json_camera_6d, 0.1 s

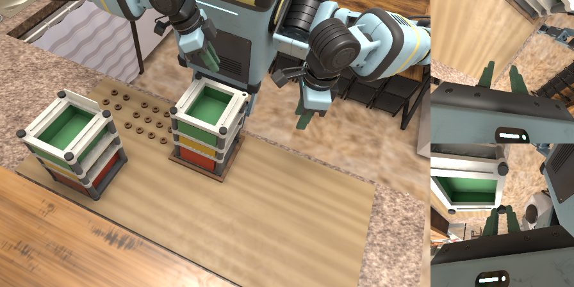R -3 -204 783, 44 53 73, 9 -83 55, 18. L 203 -61 724, -5 56 83, 10 -82 56, 33. Base. Camera 845, 5 -55 -83
{"right": {"position": [-0.003, -0.204, 0.783], "rotation": [-0.893, 0.179, 0.413, 0.087, -0.831, 0.549], "gripper": 0.018}, "left": {"position": [0.203, -0.061, 0.724], "rotation": [-0.994, -0.107, 0.017, 0.098, -0.824, 0.559], "gripper": 0.033}, "base": [0.000, 0.000, 0.000]}

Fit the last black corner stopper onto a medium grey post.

{"right": {"position": [0.044, -0.188, 0.768], "rotation": [-0.888, 0.152, 0.433, 0.131, -0.821, 0.555], "gripper": 0.000}, "left": {"position": [0.203, -0.061, 0.724], "rotation": [-0.994, -0.108, 0.016, 0.098, -0.824, 0.558], "gripper": 0.033}, "base": [0.000, 0.000, 0.000]}
